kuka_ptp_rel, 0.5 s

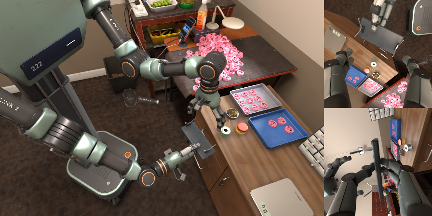R joints 30 -11 29 101 -54 63, 625 85 900, 50 86 -3, -17 6 -98, 6, tips 0 -12 145, 12 11 146, -12 12 147. L joints 38 -9 78 -4 -110 -7, 614 157 1005, 11 -7 -99, -98 18 -12, 115, tips 0 67 146, 12 -66 147, -12 -65 147. Torso joints 802. Camera 671 -288 1605, -30 54 -79, 88 47 -1

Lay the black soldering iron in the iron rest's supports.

R: PTP_REL {A1 0.32, A2 -0.04, A3 -0.59, A4 0.23, A5 0.02, A6 -0.34}
R: GRIP(0.0)
L: PTP_REL {A1 -8.32, A2 6.33, A3 14.84, A4 3.96, A5 1.76, A6 16.41}
L: GRIP(84.4)
L: SET_thumb({thumb_x 0.0, thumb_y -10.0, thumb_z 0.0})
L: SET_index({index_x 0.0, index_y 16.1, index_z 0.0})
L: SET_middle({middle_x 0.0, middle_y 17.8, middle_z -0.1})
